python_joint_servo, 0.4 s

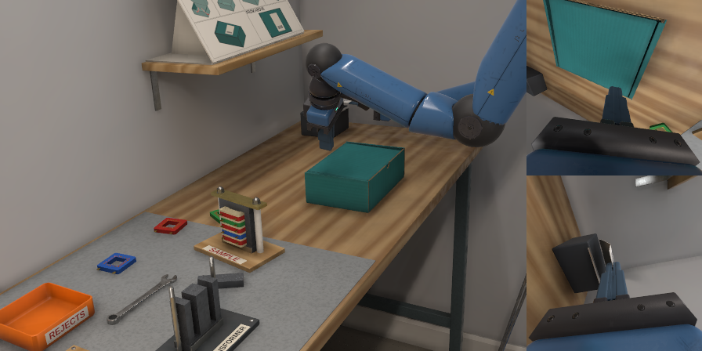R joints 19 19 51 -40 28 127, 716 -360 114, 100 -2 3, -3 0 100, 0. L joints -1 18 95 22 -101 11, 577 123 144, 18 -37 -91, -1 93 -38, 0. Torso joints 722. Base. Camera -18 1350 595, 50 -79 -36, -86 -51 -7
right.servo_j([0.328, 0.325, 0.888, -0.701, 0.494, 2.217])
right.gripper.move(0.000)
left.servo_j([-0.020, 0.321, 1.665, 0.383, -1.765, 0.184])
left.gripper.move(0.000)
torso.move(0.722)
base.move(0.000, 0.000, 0.000)

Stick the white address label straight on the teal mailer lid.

right.servo_j([0.164, 0.094, 1.240, -0.377, 0.403, 1.938])
